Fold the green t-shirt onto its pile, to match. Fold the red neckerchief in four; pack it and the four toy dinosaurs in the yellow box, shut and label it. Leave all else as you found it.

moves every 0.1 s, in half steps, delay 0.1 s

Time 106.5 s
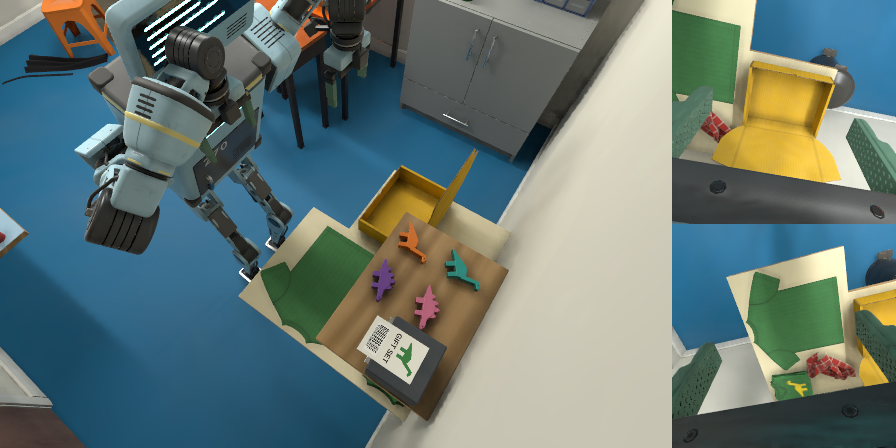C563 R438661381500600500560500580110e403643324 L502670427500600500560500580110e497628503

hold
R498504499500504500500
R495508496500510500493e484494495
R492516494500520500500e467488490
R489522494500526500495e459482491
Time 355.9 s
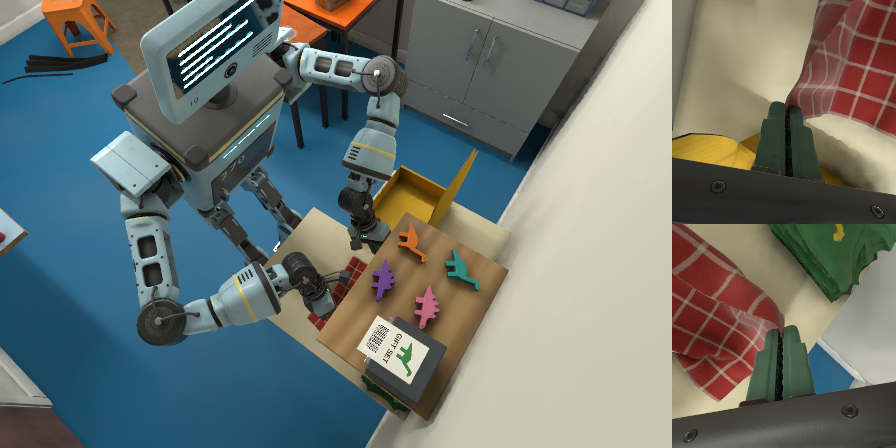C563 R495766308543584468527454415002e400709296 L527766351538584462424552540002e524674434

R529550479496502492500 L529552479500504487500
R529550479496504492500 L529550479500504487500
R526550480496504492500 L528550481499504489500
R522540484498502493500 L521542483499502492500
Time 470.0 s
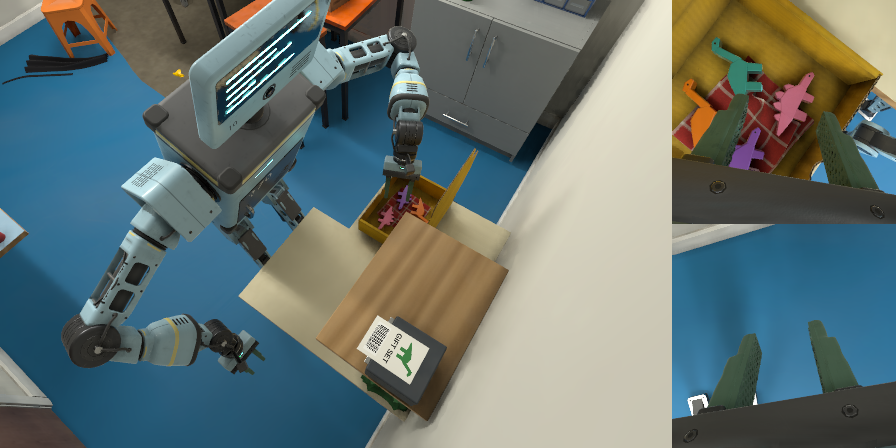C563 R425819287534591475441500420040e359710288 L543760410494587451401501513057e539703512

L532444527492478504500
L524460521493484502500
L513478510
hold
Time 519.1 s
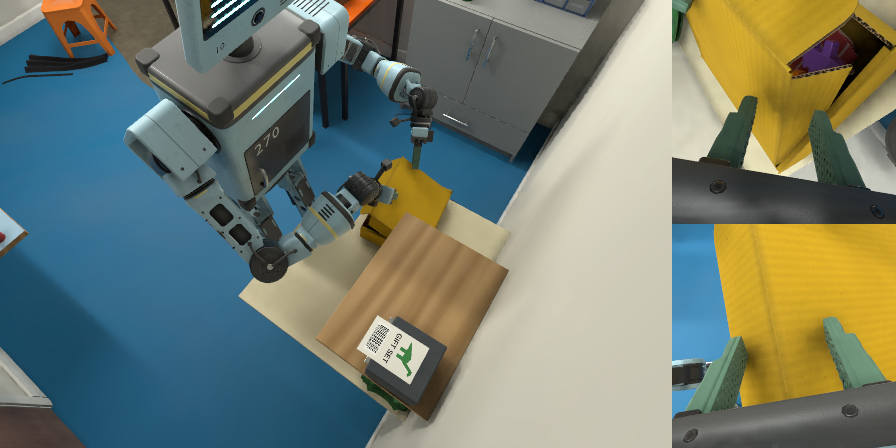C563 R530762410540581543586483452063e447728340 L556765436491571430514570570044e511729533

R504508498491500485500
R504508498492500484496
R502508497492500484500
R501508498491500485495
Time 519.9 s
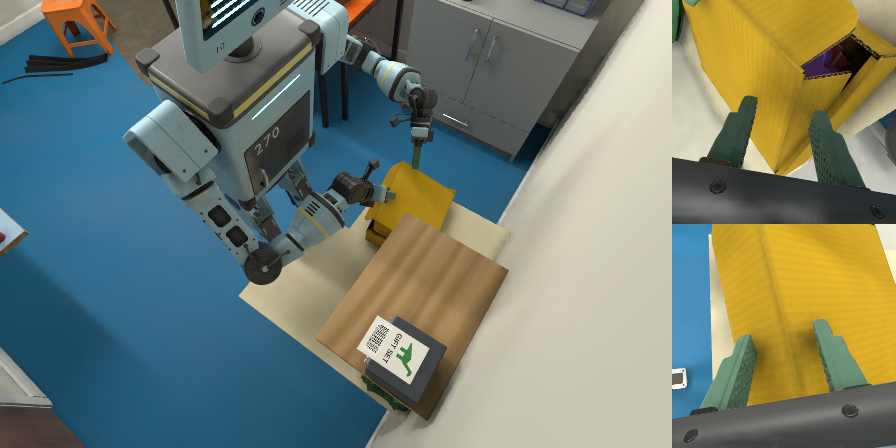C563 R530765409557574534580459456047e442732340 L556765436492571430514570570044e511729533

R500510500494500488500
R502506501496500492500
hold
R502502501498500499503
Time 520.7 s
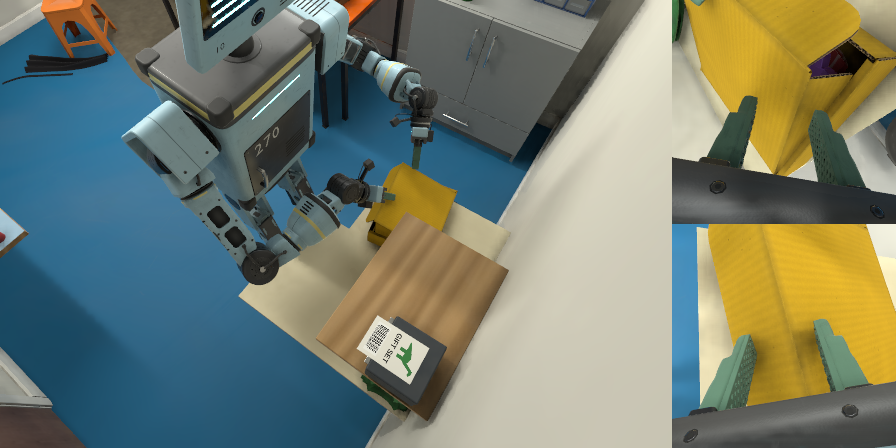C563 R530767409562572531576452457046e440734341 L556765436491571430514570570044e511729533

hold
hold
L500490500506502499503
L503478500512504497508e524490496
L508468499519506495500e539484489
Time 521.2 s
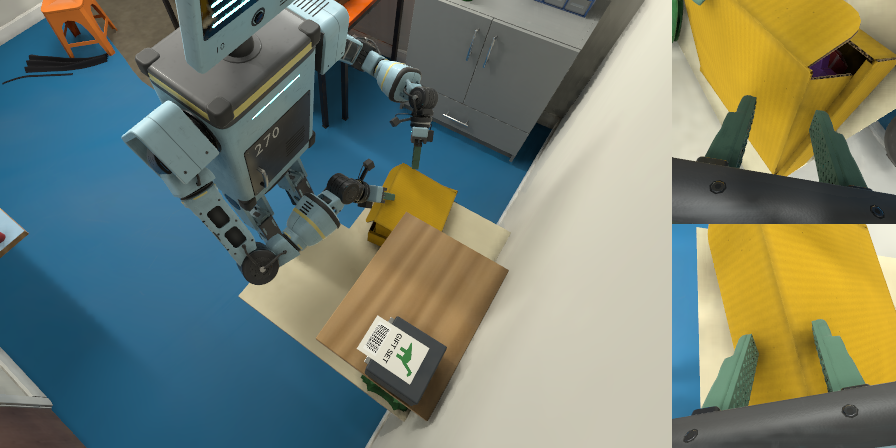C563 R530767409562572531576452457046e440734341 L556763436491573432515568572051e514728533

L512468494522508494507
L515482487523510493500
L516498477525510494507
L516504459525508494500
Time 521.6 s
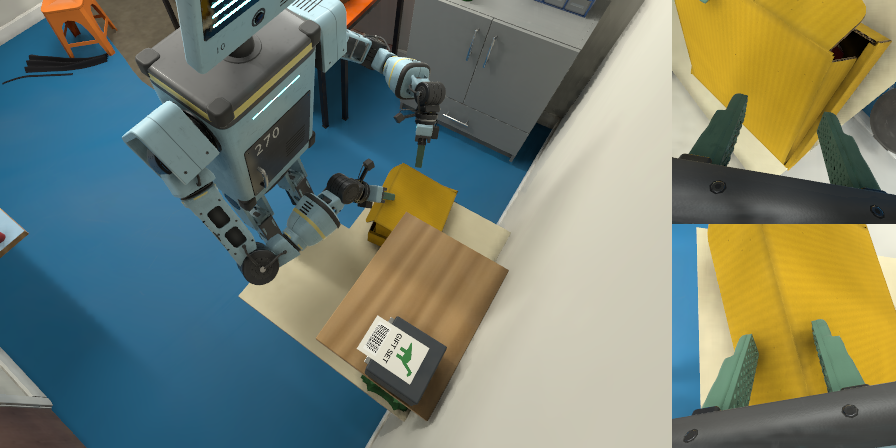C563 R530766409562572531576452457045e440734341 L559759434491584446523554581064e525725526

L517504445525508494507
L519506434525508494500
L519506426525508491507
L522506426525508491500e536502389
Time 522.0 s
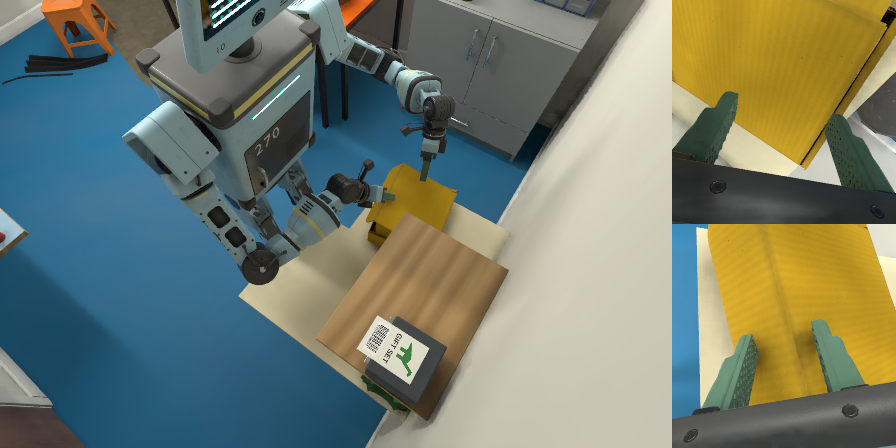C563 R531767409562572531576452457045e440734341 L563760421492593464530537588079e536727506

L525506428523508493506e530496386
L532508426522508494500e529486388
L540514425522508494505e524478387
L547520423521508493500
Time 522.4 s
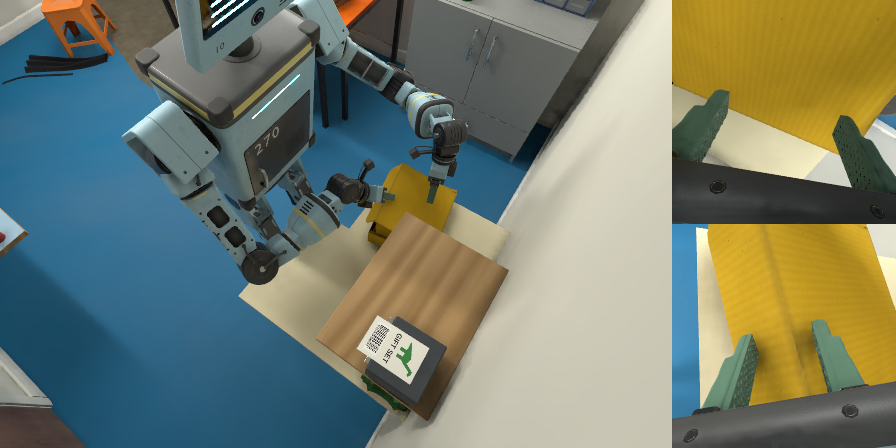C563 R530767409562572531576452457045e440734341 L571762403495599484538517591091e542724481

L549526424518506493505
L542534436518506493500
L532538449518506493500
L520546468511504496500
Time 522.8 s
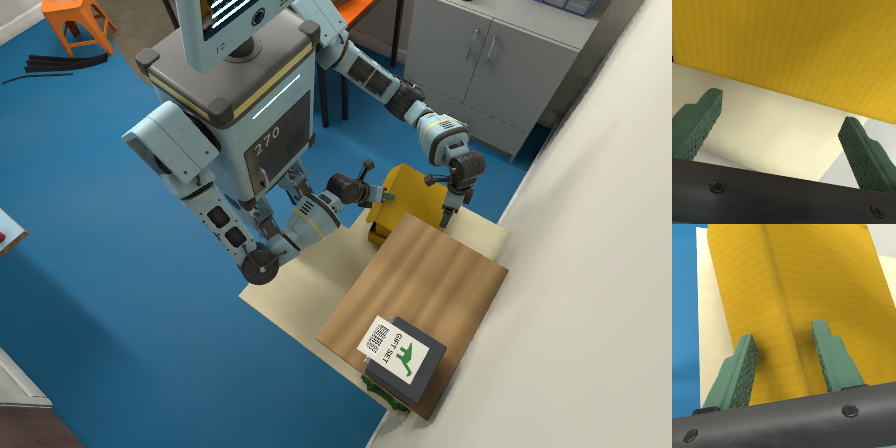C563 R531767409562572531576452457045e440734341 L580769389499600499543502590096e543715458

L508554483
L503560492
L499558494
L497546498
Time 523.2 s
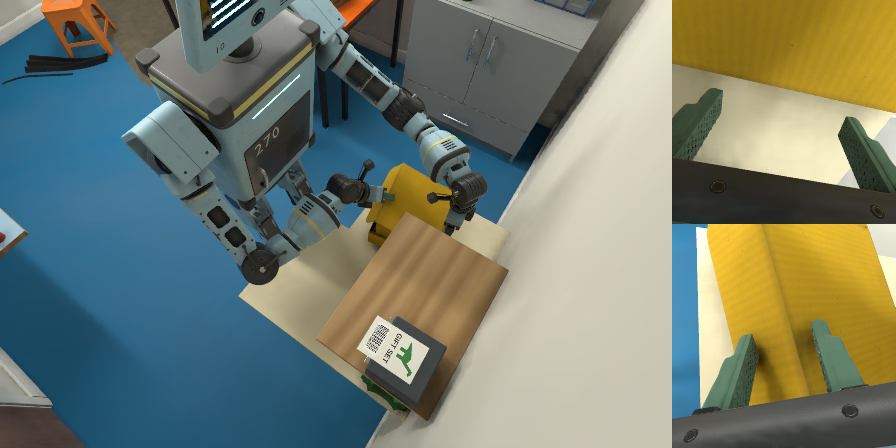C563 R530767409562572531576452457045e440734341 L581779387499600500544500590096e540716451

L493534499
L493522502
L494514505
L495506504
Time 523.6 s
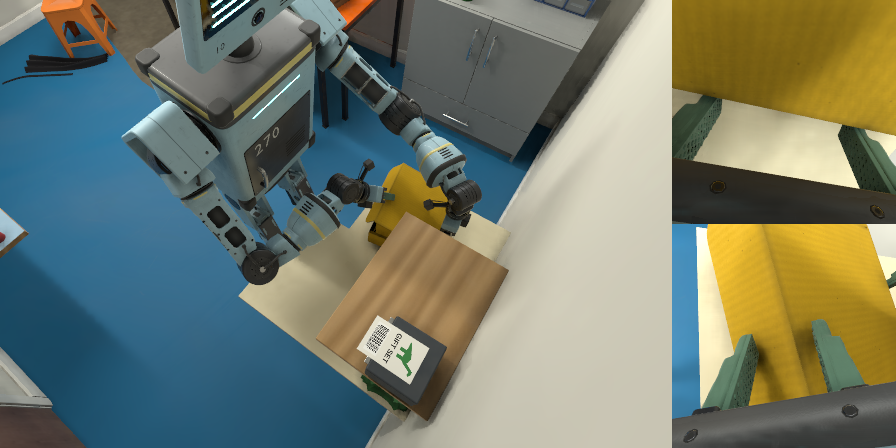C563 R530767409562572531576452457045e440734341 L579786387500600500544500590096e539718452

hold
hold
hold
R501500498502498501504
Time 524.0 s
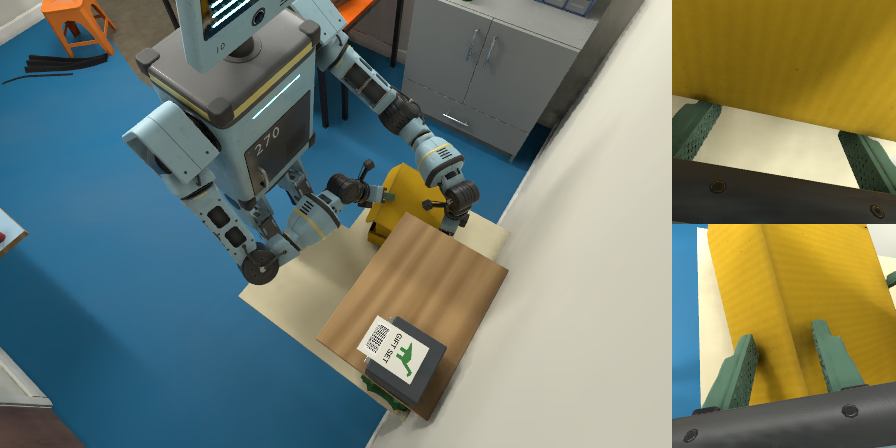C563 R530767409562572531576452457045e440734341 L579786387500600500544500590096e539718452

R502500497504498505500
R505500494504498511500
R508500493506496515507
R508500493507496513500
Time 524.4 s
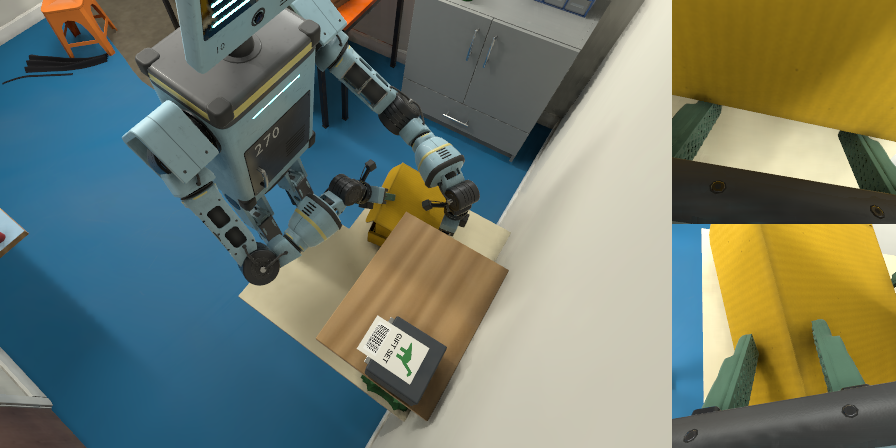C563 R531767408556575535581460457053e442731339 L579786387500600500544500590096e539718452

R505500494507496513500
R506498492506496515500
R508496493506496515505
R508496493507496513500
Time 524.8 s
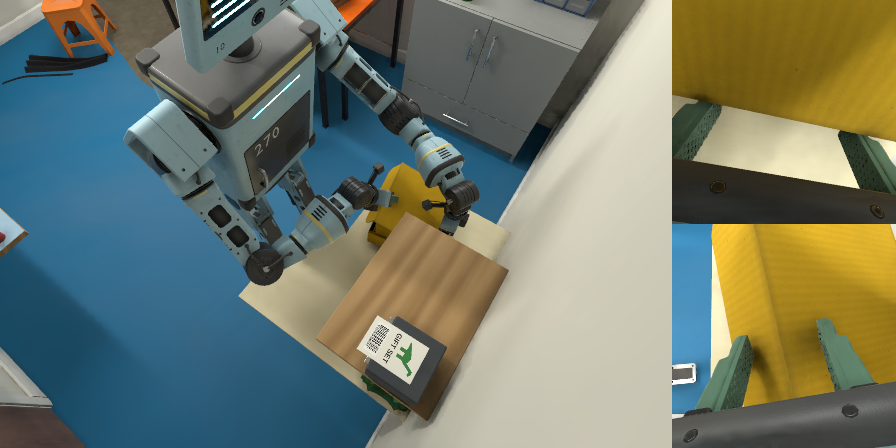C563 R532766407548578540585470457058e446728338 L579786387500600500544500590096e539718452

R509496495506498512500
R509494495505498509500
R511492496504500505497
R508496496498500499500
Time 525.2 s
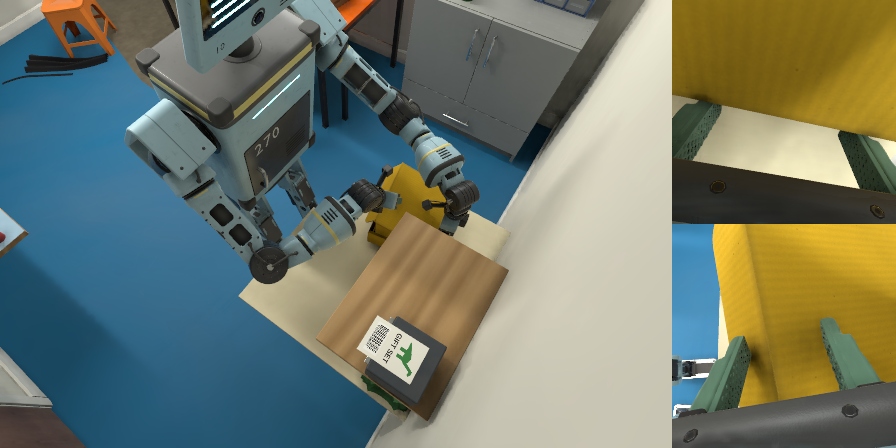C563 R534765406540580545588480458059e449726339 L579786387500600500544500590096e539718452

R505498496496500495500
R505500496
hold
hold
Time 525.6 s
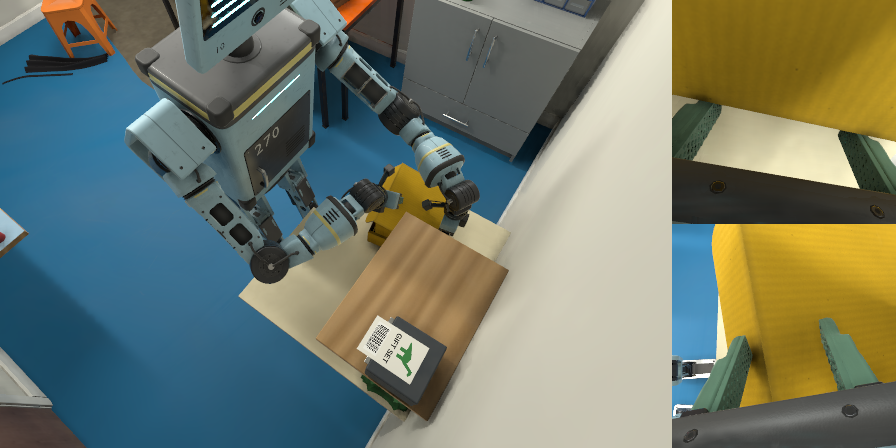C563 R534764406541580545588478458057e449726338 L579786387500600500544500590096e539718452

R502502497
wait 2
R495498496498500493505
R488492493499500489517
R476490492501498486500
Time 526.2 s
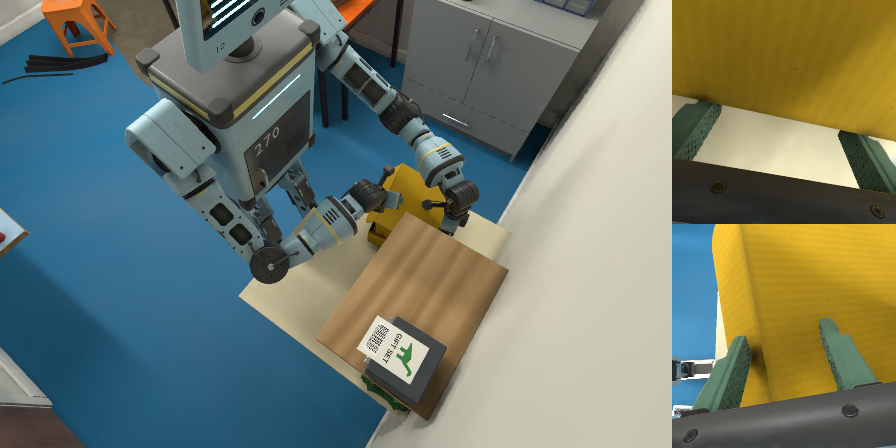C563 R534764405543579544587475458067e446726337 L579786387500600500544500590096e539718452

R469488491502498481512
R467494490500496477500 L500500497
R467502487501496476512 L498500493
R467510487502494474500 L497500488
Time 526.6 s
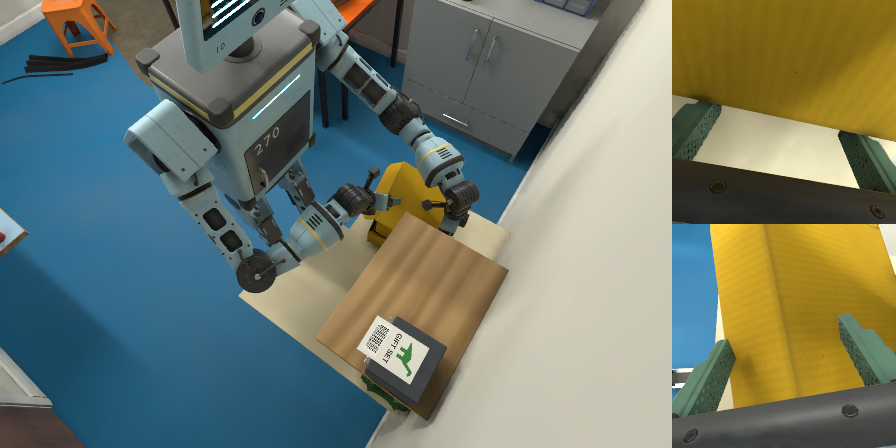C563 R527762403553571546584463460092e435730332 L579786387500600500544500590096e539718451

R470514487502494474508 L495500486
R477518487500494477500 L492500484
R487520487499496482500 L491500485
R498522486501496486500 L493500489e490504490
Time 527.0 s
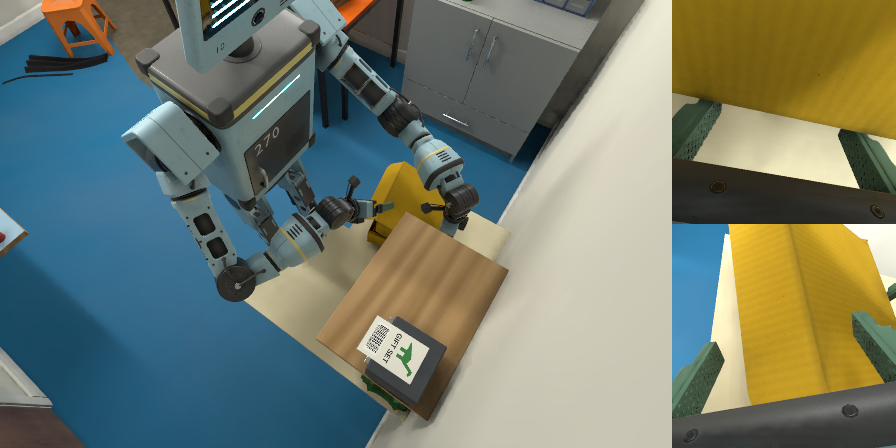C563 R521765400563560549578449463105e424733329 L577786384500600500544500590096e538717448

R508524483502498491503 L495500494
R512524484501498493500
R511518489
hold
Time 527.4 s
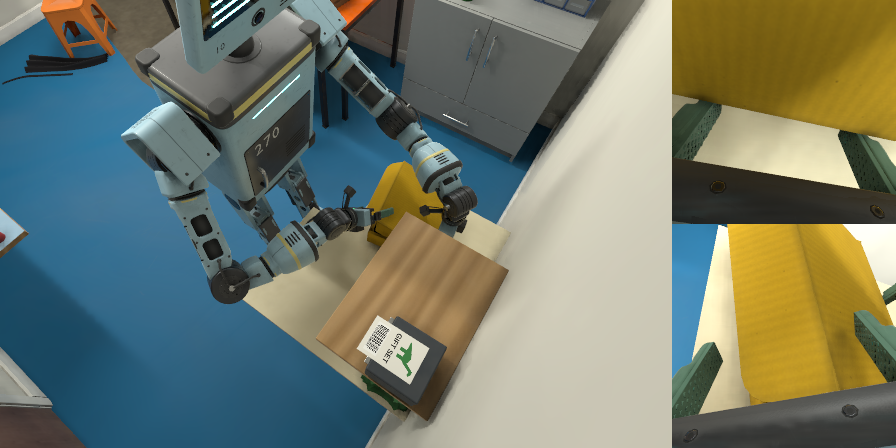C563 R523770397566555551574443465108e423732328 L576786382500600500544500590096e537718447

R501502498 L500500500
R500500500
hold
R500498500500500500495
R500494500
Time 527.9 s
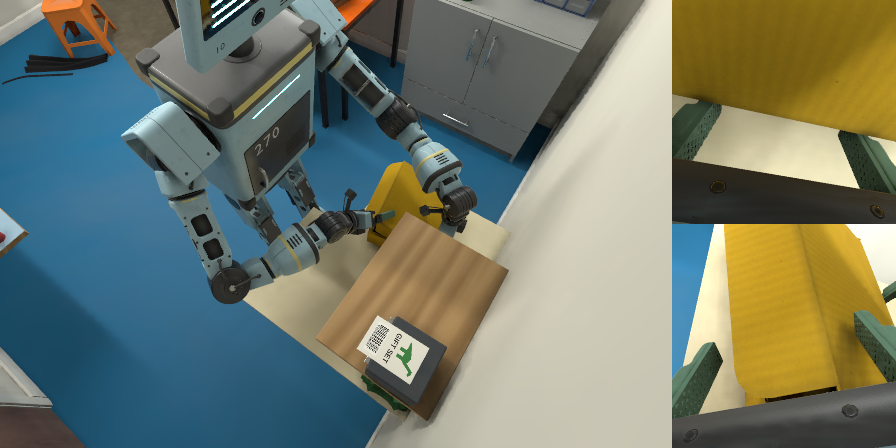C563 R523771397566555551574443465108e423732328 L576786382500600500544500590096e537718447

R499490502500500500487
R499486502
R499484502500500500490
R500484500
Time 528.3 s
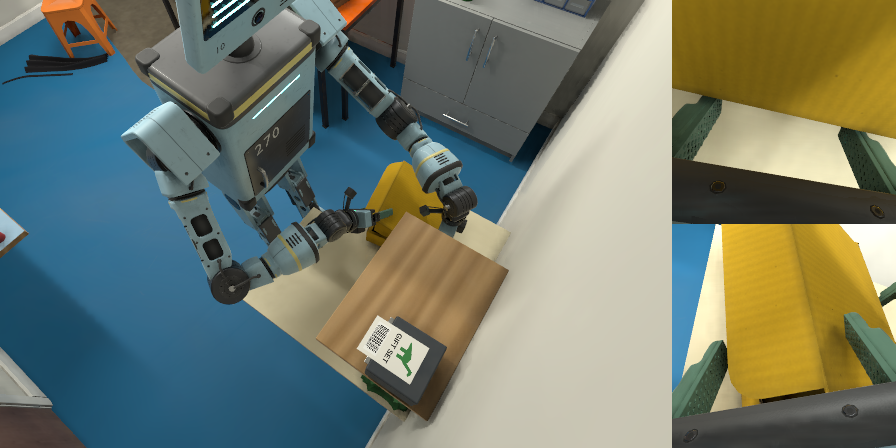C563 R523768397566555551574443465087e423732327 L576786382500600500544500590096e537718447

R500490500500500500496
R500496500
R504500498500500500503
R512504494
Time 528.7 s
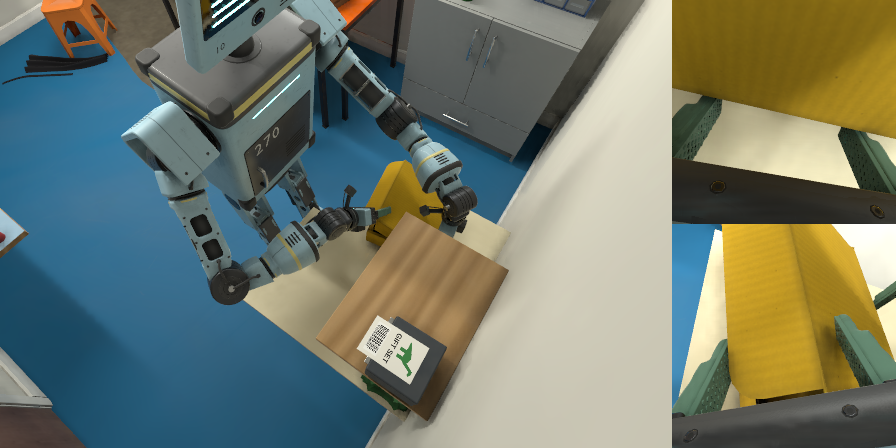C563 R523766397566555551574443464080e423731327 L576786382500600500544500590096e537718447

R517510491500500500503
R519510492
R520510490
R521510489
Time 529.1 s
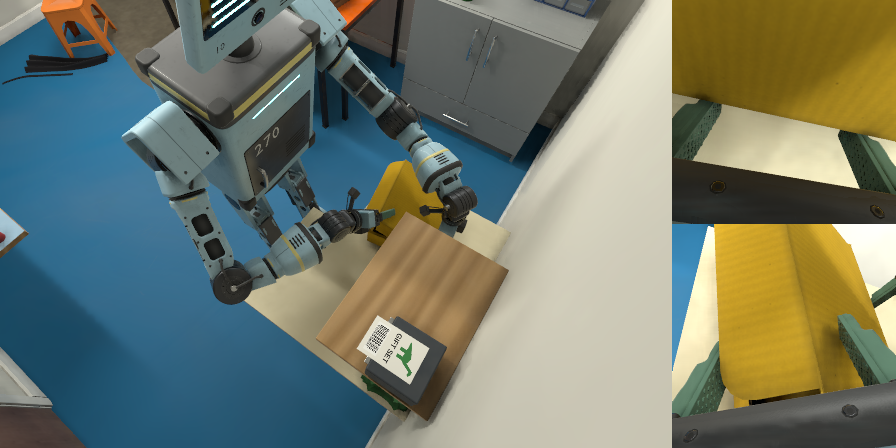C563 R527767396567555551574443465085e426730327 L577786382500600500544500590096e537717447

R523512487502502501494
R523514487500502503500
R523516487501502506490e522486497
R524518486
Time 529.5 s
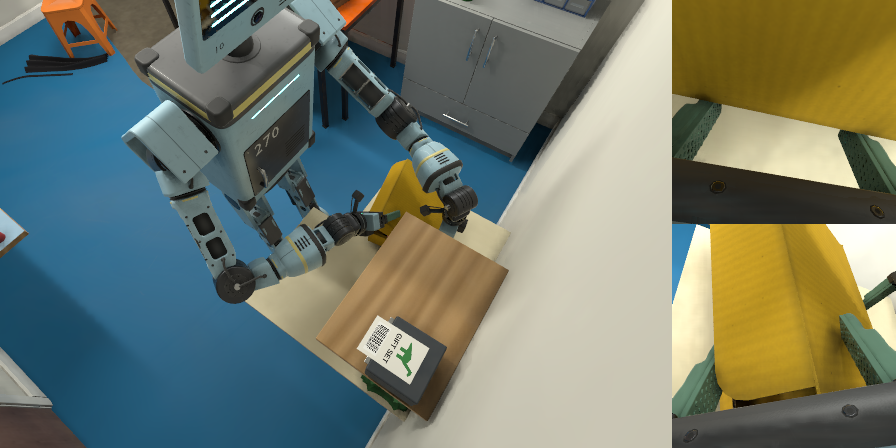C563 R531768394568552551572440465086e428729327 L577786382501600499544500590096e537717447

R521522486501502511490
R516522489
R512522491
hold
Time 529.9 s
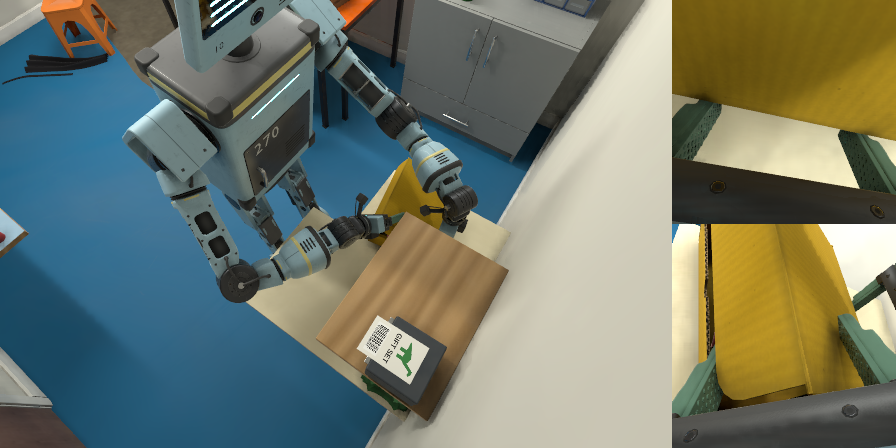C563 R534768392569551551571438466084e431727327 L577786382501600499544500590096e537717447

hold
R500516497502502514490
hold
hold
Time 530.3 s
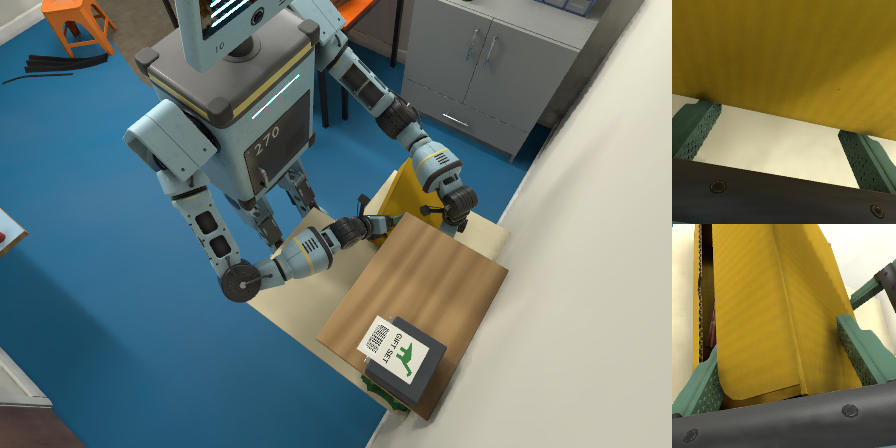C563 R535769392570551550570437466082e431727327 L577786382500600499544500590096e537717447

R498512499501502511496
R498506499498502506500
R500502500496502502500
R501500498497502498505
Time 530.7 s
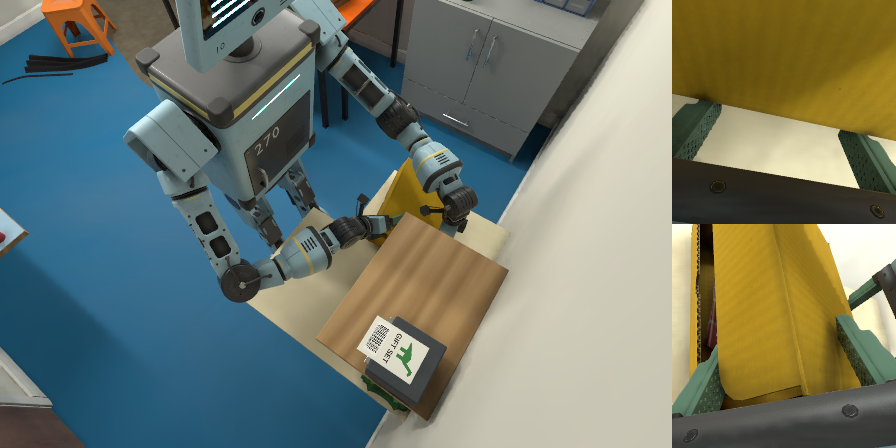C563 R535769392571551549569436467081e430729328 L577786382500600500544500590096e537717447

R503502500496500492500
R504504498495500491504
R503506500495502491500
R501508498495500491504
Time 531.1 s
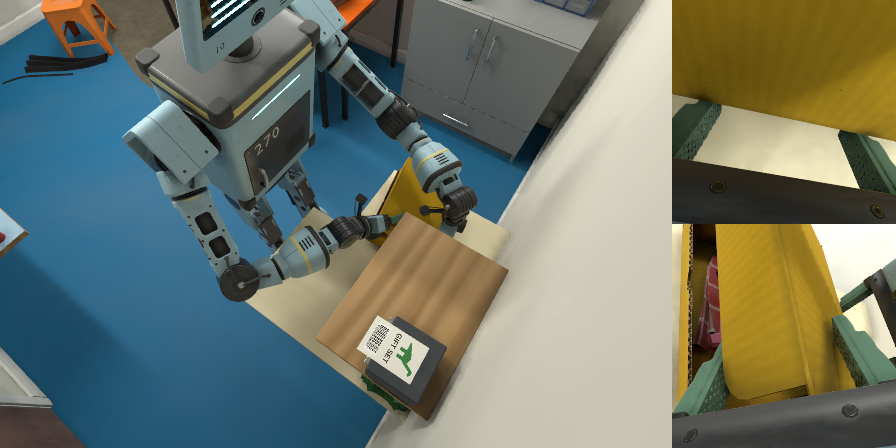C563 R536769391575547547564430469075e428731329 L577786382500600500544500590096e537717447

R501508498495500491500
R501510498495500491500
hold
R501504498
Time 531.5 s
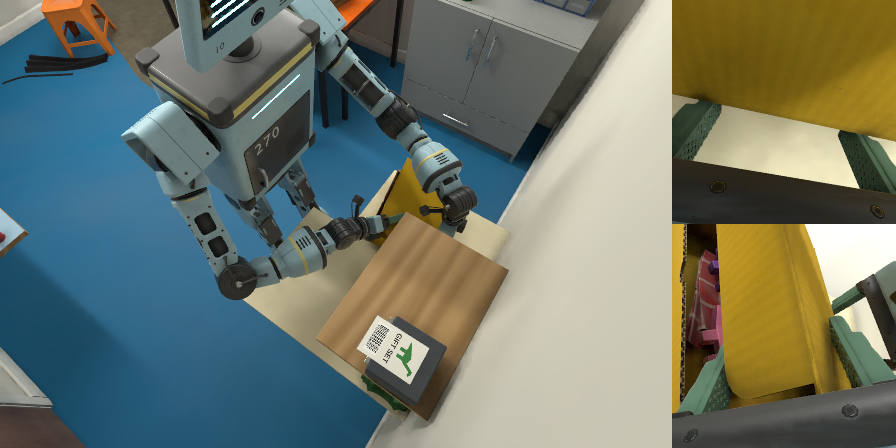C563 R536770391578543546559424472071e426733331 L576786382500600500544500590096e537717447

hold
hold
R502502501503498502514
R502502501508494503503
R502502504512488504500
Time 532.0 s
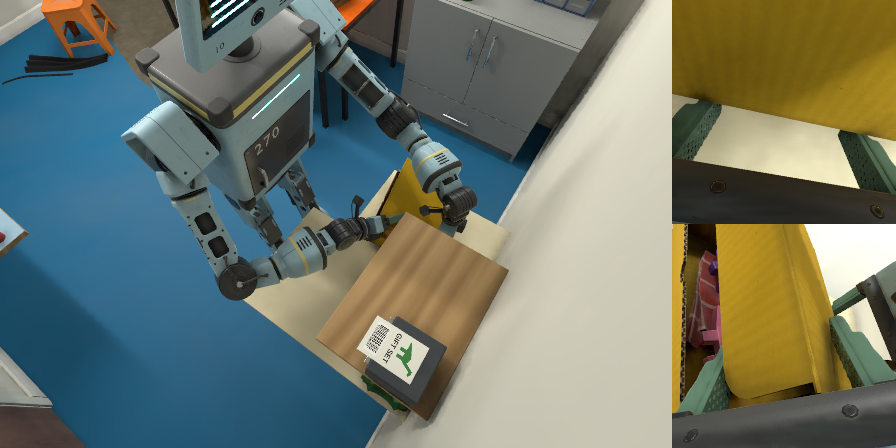C563 R536770391576543548560425471078e428731329 L576786382500600500544500590096e537717447

R502500507516486505500
R501502506515488507500
R502502504514490508500e583392471
R504504501513492510506e590388489
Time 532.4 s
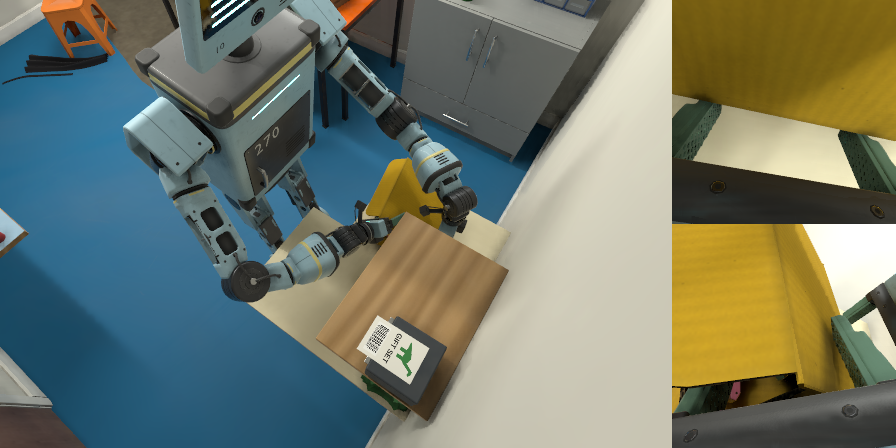C563 R537770392570539559565431468074e442712321 L576786382500600500544500590096e537717447

R504504498513492513500
R504504498515492514507
R503506500515494517500
R503506500514494518505
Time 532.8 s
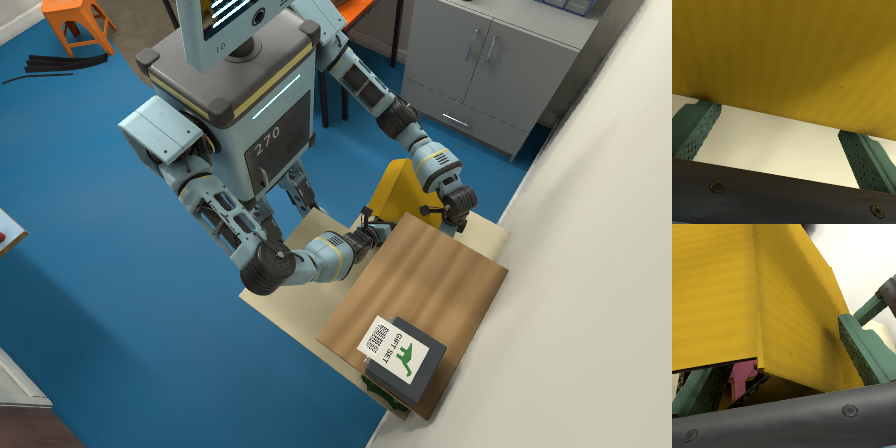C563 R538770391564539567573442464085e458695324 L576786382500600500544500590096e537717447

R504504498512496520500e531474522
R503504500510500520504
R499506502508502522500e514488511
R495504504507500521500e509490507
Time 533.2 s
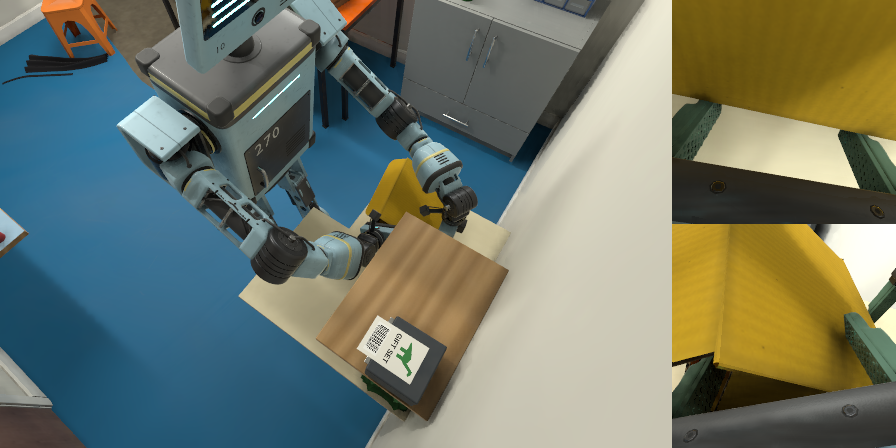C563 R539771391557542571581456461094e463690328 L576786382500600500544500590096e537717447

R491504505504502521500
R487504507501504521494e504484501
R485506509498502522500e509480505
R487506507498502522500
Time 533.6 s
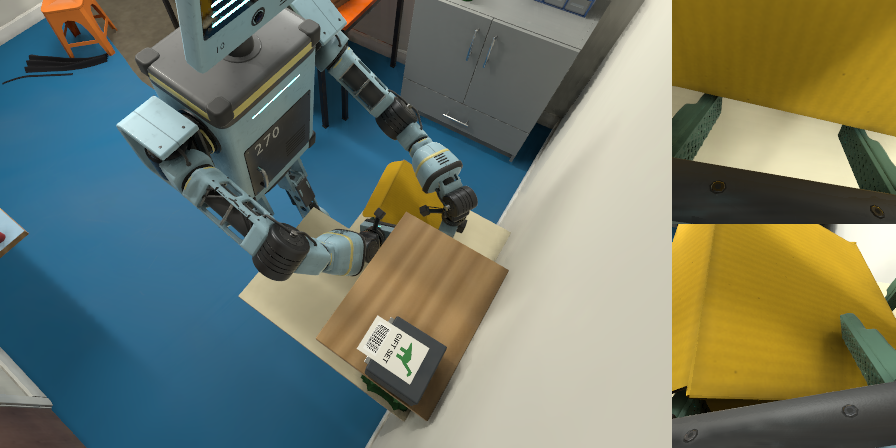C563 R536771392550551570586471459089e464686328 L576786382500600500544500590096e537717447

R489508507500502523500
R489512507500502523500e519480518
R491512505500502520500e515486517
R491516505501502518500e517488518
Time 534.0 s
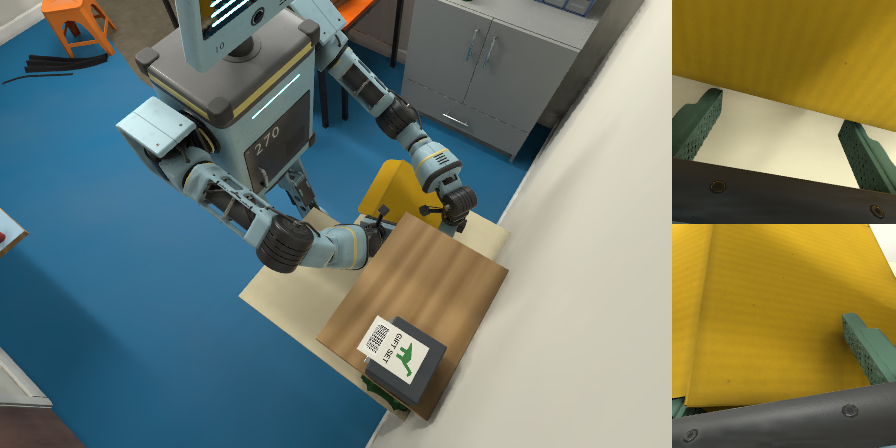C563 R535771393547555569588478458091e466682330 L576786383500600500544500590096e537717447

Re518486519
hold
R492516504502502517507
hold
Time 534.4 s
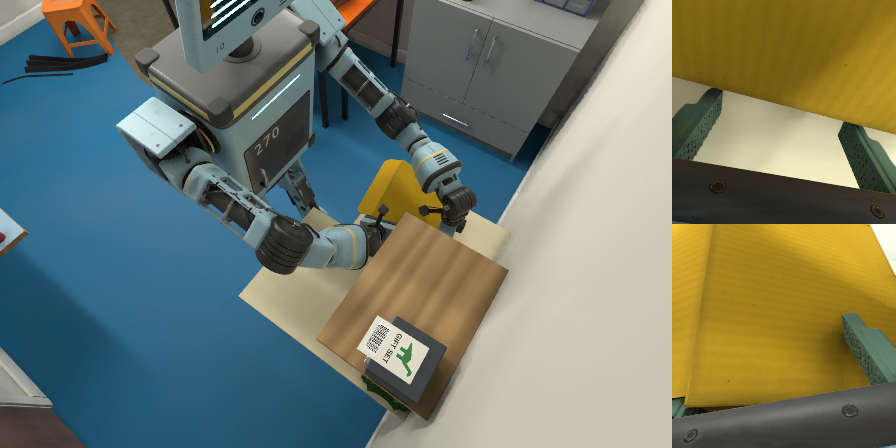C563 R535771393547555569588478458091e466683330 L576786382500600500544500590096e537718447

hold
hold
hold
R490512503500500513514
R490510500499498507504
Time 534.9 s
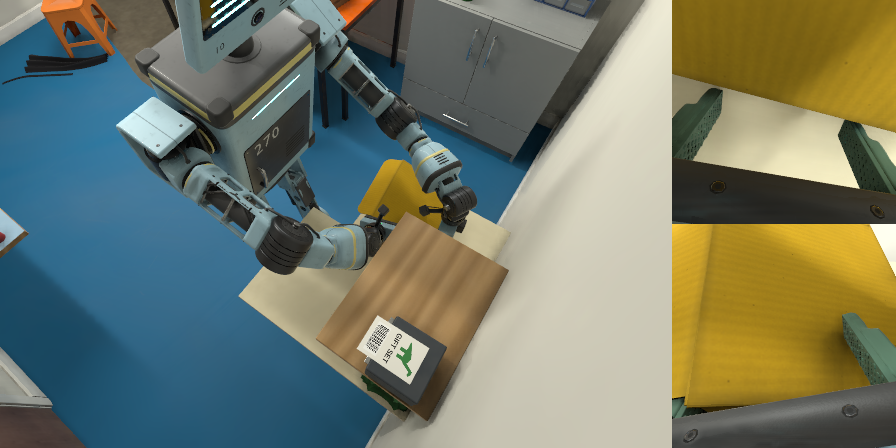C563 R534773393546555569588479458105e466683330 L576786382500600500544500590096e537718447

R491496498498494496500
R489492491497492488500
R487492487497488490503
R482494484498484496507
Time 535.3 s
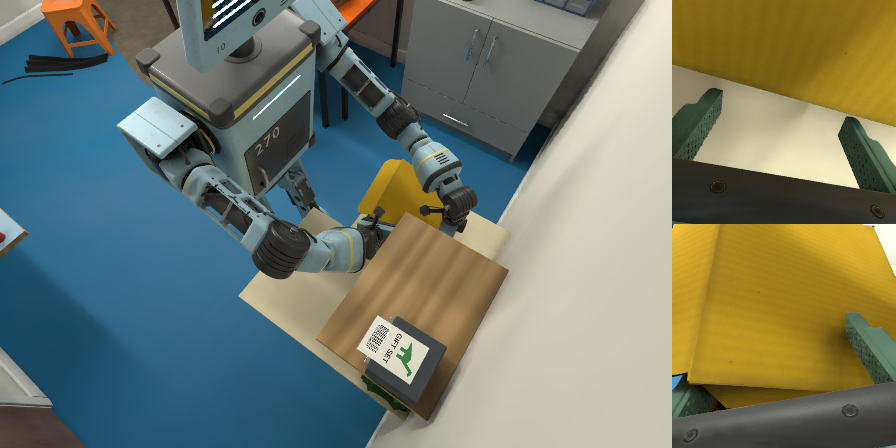C563 R532771391545554572589472465101e464683328 L576786382500600500544500590096e537718447

R482496481498482499500
R479500481496480502503
R480500480493480502500e510478510
R481500482489482501500e503482502
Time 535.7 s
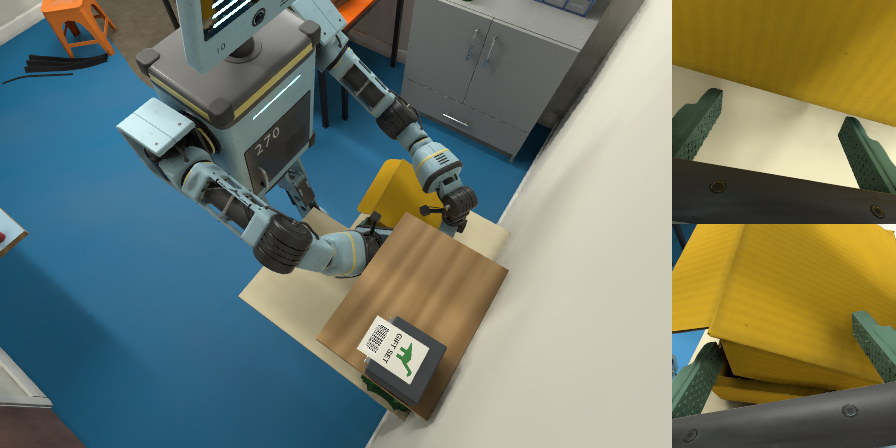C563 R528770387535556575593471478105e466678329 L576786382500600500544500590096e537718447

R480500490485486503500e500476500
R481498495481490505503e502470501
R483494502478494503500e503462502
R483494509478500503500e505460506 L496502502500502500500
